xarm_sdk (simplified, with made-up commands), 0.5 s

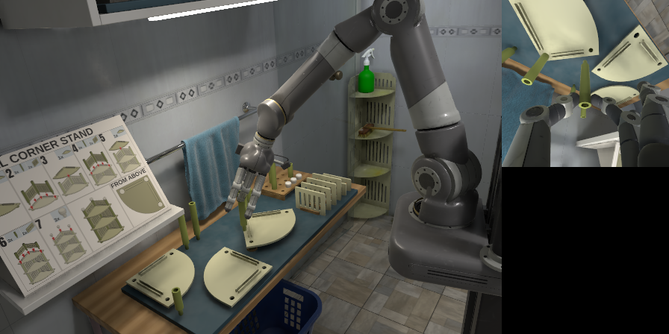R 613 -23 217, 41 14 -90, -34 94 -1, 17, tips 0 -22 175, 30 99 175, 0 18 177, -30 96 176. Base. Camera 100 949 802, 40 -82 -42, -91 -40 -9
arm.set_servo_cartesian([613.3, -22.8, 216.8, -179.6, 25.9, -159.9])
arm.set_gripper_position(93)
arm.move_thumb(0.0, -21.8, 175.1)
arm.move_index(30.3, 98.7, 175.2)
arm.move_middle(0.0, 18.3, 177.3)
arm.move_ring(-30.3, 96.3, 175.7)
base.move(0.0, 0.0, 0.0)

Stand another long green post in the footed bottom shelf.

arm.set_servo_cartesian([591.7, -17.3, 209.3, -180.1, 25.6, -159.3])
arm.set_gripper_position(11)
arm.move_thumb(0.0, -16.2, 172.8)
arm.move_index(30.3, 98.6, 175.3)
arm.move_middle(0.0, 10.9, 175.0)
arm.move_ring(-30.3, 94.1, 176.5)
